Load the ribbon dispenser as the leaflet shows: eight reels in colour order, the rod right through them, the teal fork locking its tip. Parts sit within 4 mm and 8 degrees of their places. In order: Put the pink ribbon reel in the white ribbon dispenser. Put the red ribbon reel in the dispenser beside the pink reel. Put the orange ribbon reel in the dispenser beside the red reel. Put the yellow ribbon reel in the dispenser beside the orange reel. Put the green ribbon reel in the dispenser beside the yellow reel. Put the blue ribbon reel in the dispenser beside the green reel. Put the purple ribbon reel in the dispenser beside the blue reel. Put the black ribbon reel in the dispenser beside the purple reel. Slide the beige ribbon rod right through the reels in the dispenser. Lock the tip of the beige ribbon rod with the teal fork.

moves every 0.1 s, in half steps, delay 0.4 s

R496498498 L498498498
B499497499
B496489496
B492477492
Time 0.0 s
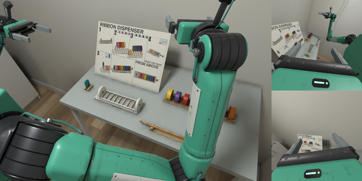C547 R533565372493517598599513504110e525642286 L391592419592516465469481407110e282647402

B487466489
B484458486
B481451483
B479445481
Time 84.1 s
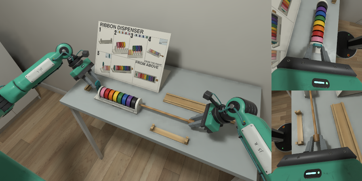C547 R545669348443577529545500589021e583627239 L438657403553581474455500411029e338640364

R450498523
R444498526
R442498528
R442498528
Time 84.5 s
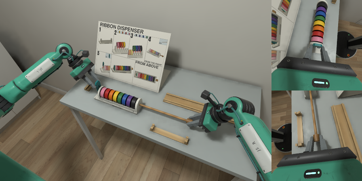C547 R543669350443577529545500589021e582628240 L438657403553581474455500411029e338640364

R442500526
R442500526
R442498528
R442498528
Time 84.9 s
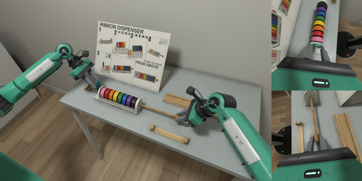C547 R530669356443577529545500589021e580630248 L438657403553581474455500411029e338640364

R444500528
R444500526
R450498523
R457498519
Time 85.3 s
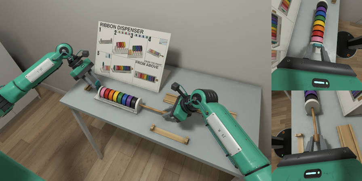C547 R518669362443577529545500589021e577633257 L438657403553581474455500411029e338640364

R469498514
R481498509
R492498501
R498498498
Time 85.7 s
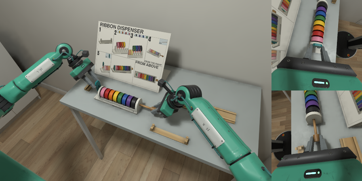C547 R506669368443577529545500589021e572635265 L438657403553581474455500411029e338640364

hold
hold
hold
R496498500
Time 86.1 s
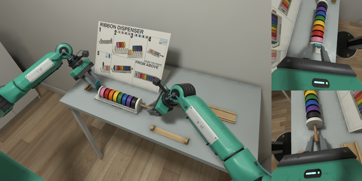C547 R502669370443577529545500589021e570636269 L438657403553581474455500411029e338640364

R492498499
R490498501
R490498501
R490498501
R490498503
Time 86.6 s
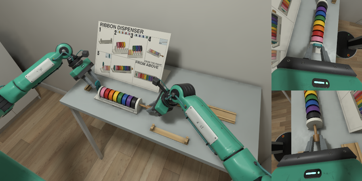C547 R502669370443577529545500589021e570636269 L438657403553581474455500411029e338640364

R500498498
hold
hold
hold
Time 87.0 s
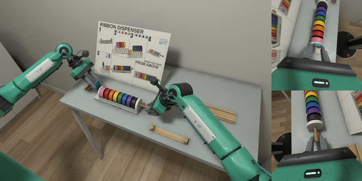C547 R500669371443577529545500589021e569636271 L438657403553581474455500411029e338640364

hold
hold
R502498496
R506498494502500502500
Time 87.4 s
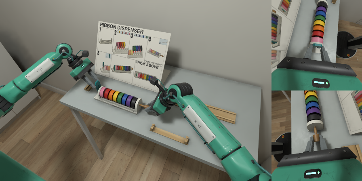C547 R500669371443577529545500589021e569636271 L438657403553581474455500411029e338640364

R504500494
hold
R496498500
R494498502
R490498501
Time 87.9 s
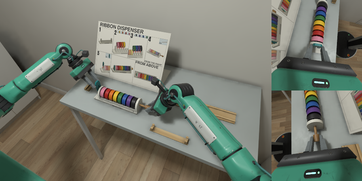C547 R501669370443576529545500589021e570636270 L438657404553581474455500411029e338640364

R490498501
R500498498
hold
hold
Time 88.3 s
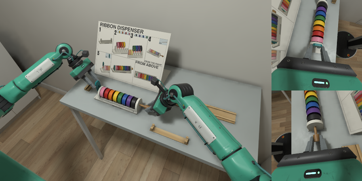C547 R500669371443576529545500589021e569636270 L438657403553581474455500411029e338640364

hold
hold
hold
R502498496500500498500
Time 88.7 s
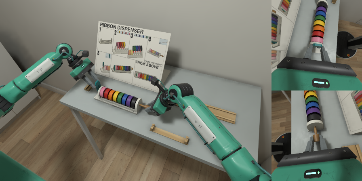C547 R500669371443577529545500589021e569636270 L438657403553581474455500411029e338640364

R504498494
R504498494498500498500
R504498494498500496500
R502498496
R498498498498500498500
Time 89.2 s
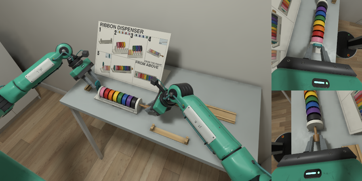C547 R501669371443577529545499589021e569636270 L438657403553581474455500411029e338640364

R494498502
R492500503
R492500501
R490500501
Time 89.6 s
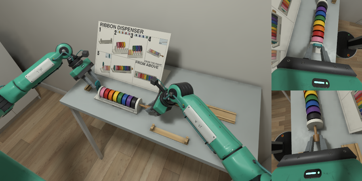C547 R501669370445578529545499589021e570635270 L438657403553581474455500411029e338640364

R490500503
R490500503
R490500503
R488500503
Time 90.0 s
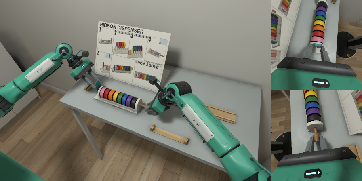C547 R500669371445579528545500589021e569635272 L438657403553581474455500411029e338640364

R488500503
R488500503
R490500501
R490500501
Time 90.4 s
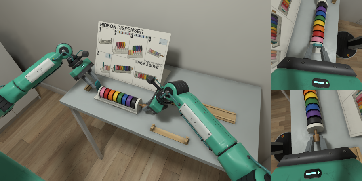C547 R498669372445579528545500589021e568635273 L438657403553581474455500411029e338640364

R490500503
R490500503
R490500503
R490500501
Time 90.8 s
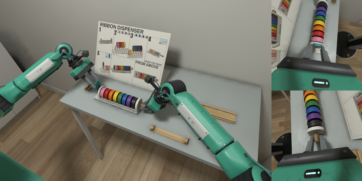C547 R496669373445579528545500589021e567635275 L438657403553581474455500411029e338640364

R492500499
R500498498
hold
hold
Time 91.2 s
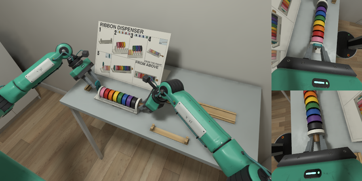C547 R494669374445579528545500589021e566636277 L438657403553581474455500411029e338640364

hold
hold
L500500498
L502504496
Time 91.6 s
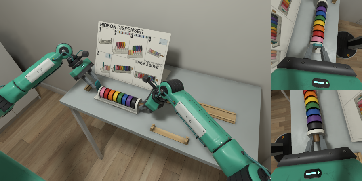C547 R494669374445579528545500589021e566636277 L438657404553581474455500411029e338640364

L502508496
L502510496
L500510496
L500508498
L500508498
L500508498
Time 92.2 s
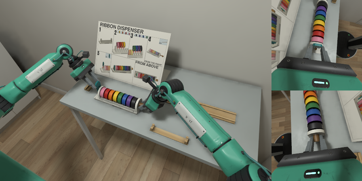C547 R494669374445579528545500589021e566636277 L438658403553581474455500411029e338640364

L500508498
L500510498
L500510498
L500508498
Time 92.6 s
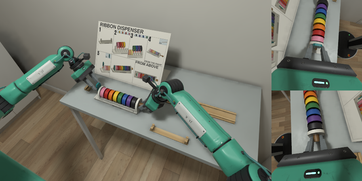C547 R494669374445579528545500589021e566636277 L438660403553581474455500411029e338641363

L500508498
L500508498
L500510498
L500508498
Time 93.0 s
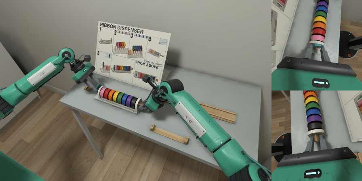C547 R494669374445579528545500589021e566636277 L438663403553581474455500411029e338642363

L500506496
hold
L500498498
hold
